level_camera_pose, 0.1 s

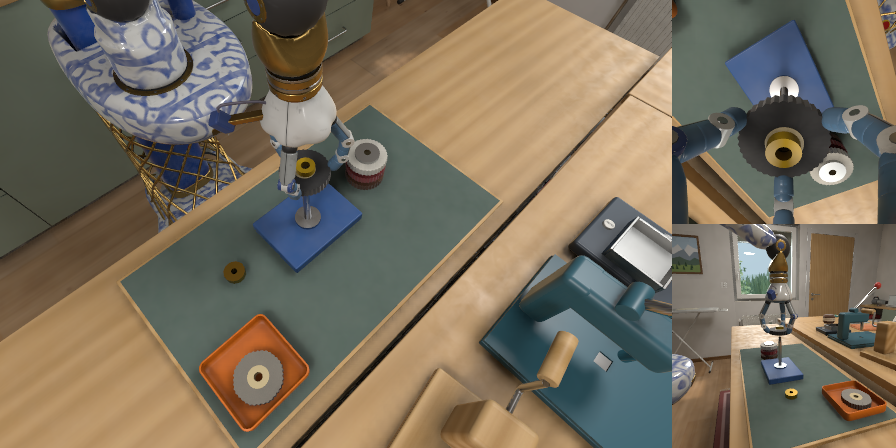R -37 433 329, 1 100 0, 26 0 97, 68, tips 0 -41 146, 36 21 146, -38 21 146. Base. Camera 1411, 2 88 48, 100 -2 0
R491608332501600500526500597068t500500500i500500500m500500500 B500500500

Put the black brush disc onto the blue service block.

R491609332500600499526500597054t500517496i478487493m522488493
